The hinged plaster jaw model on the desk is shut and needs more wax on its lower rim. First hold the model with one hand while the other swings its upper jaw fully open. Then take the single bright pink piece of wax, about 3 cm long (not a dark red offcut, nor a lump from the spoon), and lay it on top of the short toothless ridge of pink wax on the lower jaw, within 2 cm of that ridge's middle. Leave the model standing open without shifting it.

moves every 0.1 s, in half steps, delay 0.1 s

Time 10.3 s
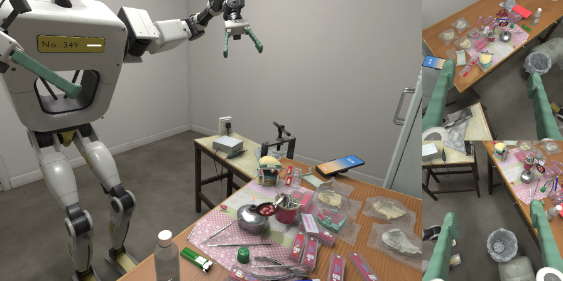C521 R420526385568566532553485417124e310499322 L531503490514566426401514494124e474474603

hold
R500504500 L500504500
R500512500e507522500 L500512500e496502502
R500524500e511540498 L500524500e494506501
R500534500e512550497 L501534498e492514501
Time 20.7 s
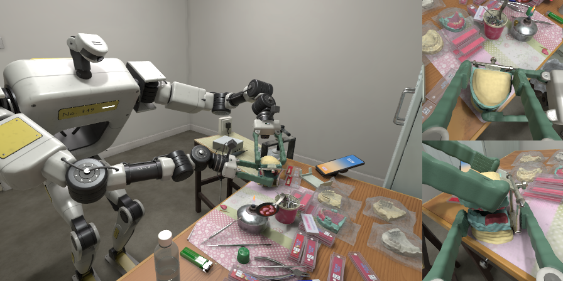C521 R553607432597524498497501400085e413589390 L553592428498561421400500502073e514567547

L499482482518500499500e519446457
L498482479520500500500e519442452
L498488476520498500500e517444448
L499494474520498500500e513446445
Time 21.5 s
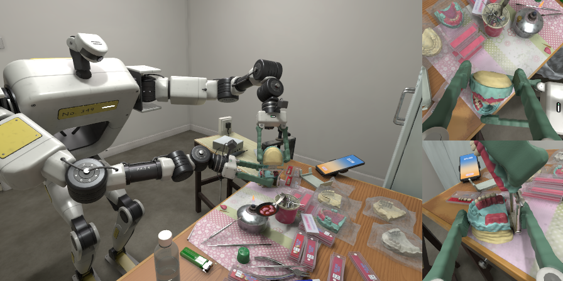C521 R553607432597524497497501400085e413589390 L553587421499581441400500502073e520545526

L500518480520500500500e497456440
L500522483520498500500e494464441
L501524486520498500500e491468441
L502522491517500500500e490472450
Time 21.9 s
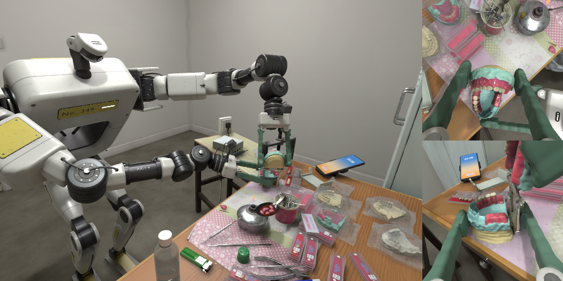C521 R553607433597524498497501400084e413589391 L552589416499588453400500502073e520536513

L501520496514500501500e491476458
L501516498513500500500e491476466
L501514498512500501500e488480469
L502510501507500500500e495484476
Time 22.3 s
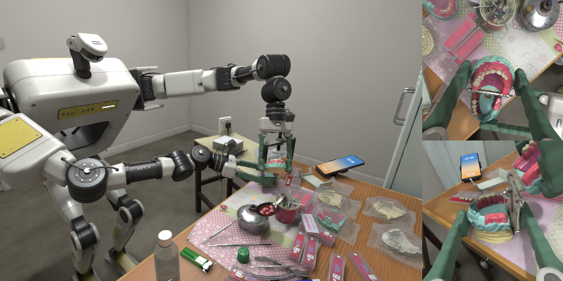C521 R553607433597524498498501400084e413589391 L552593414499593463400500502073e518530503

Re499500502 L502508501506500499500e496490489
hold
hold
L502500501
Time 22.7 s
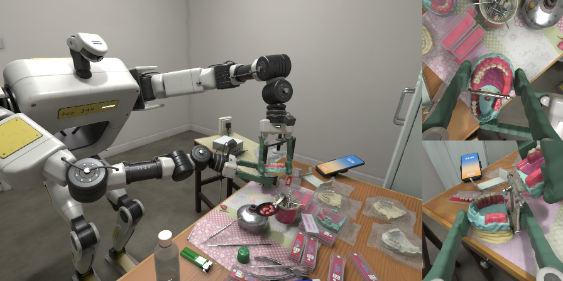C521 R553607433597524498498501400084e413590391 L552594414500594467400500502072e517527500

hold
L500500503500500503518
hold
hold
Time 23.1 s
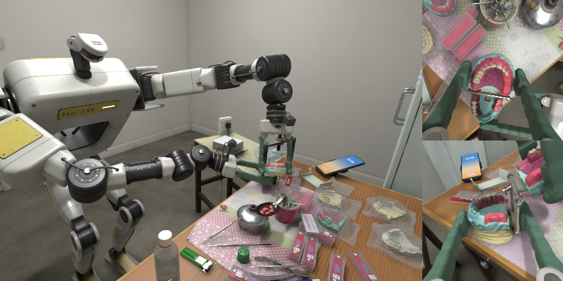C521 R553607433597524498498500400083e413589391 L553594413500594467400500502072e517527500

hold
L500500500500500500500
hold
hold
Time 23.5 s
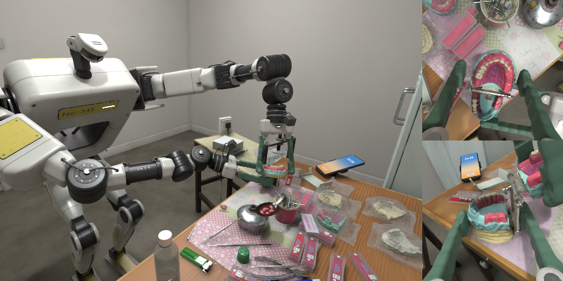C521 R553607433597524498498501400083e412590391 L553594414500595467400500502090e516527500

L499492502
R500500500497500500527 L499482504e495482506
L500466510e496466509
R497500500 L500456517e494458515
